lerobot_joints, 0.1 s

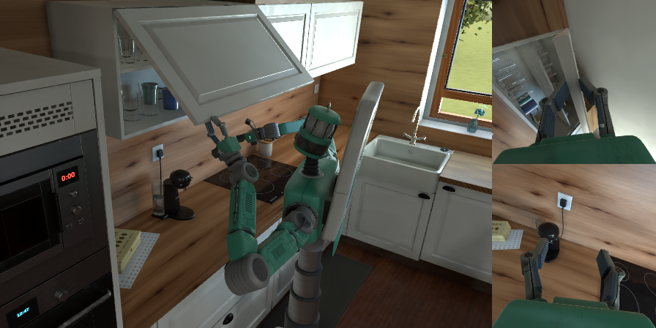R joints 139 70 62 134 50 66 76, 518 -350 451, 92 -3 -39, -3 -100 0, 79. L joints 123 85 109 142 10 43 2, 333 331 770, 67 -25 70, -68 15 71, 20. Torso joints 407. Base. Camera -251 1578 1211, 31 -86 -39, -93 -36 4
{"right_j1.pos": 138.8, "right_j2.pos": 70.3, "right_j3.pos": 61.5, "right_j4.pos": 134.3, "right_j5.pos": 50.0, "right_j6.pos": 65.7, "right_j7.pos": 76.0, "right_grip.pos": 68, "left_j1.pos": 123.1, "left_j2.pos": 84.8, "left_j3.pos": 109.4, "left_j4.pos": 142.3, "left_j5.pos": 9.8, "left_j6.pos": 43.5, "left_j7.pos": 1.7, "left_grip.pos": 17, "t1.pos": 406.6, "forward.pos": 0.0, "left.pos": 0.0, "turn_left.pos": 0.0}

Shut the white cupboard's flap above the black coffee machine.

{"right_j1.pos": 136.1, "right_j2.pos": 71.0, "right_j3.pos": 59.7, "right_j4.pos": 135.3, "right_j5.pos": 45.3, "right_j6.pos": 64.6, "right_j7.pos": 78.2, "right_grip.pos": 68, "left_j1.pos": 112.7, "left_j2.pos": 82.0, "left_j3.pos": 103.8, "left_j4.pos": 141.6, "left_j5.pos": -19.4, "left_j6.pos": 46.9, "left_j7.pos": 17.2, "left_grip.pos": 0, "t1.pos": 406.8, "forward.pos": 0.1, "left.pos": -0.1, "turn_left.pos": 0.0}
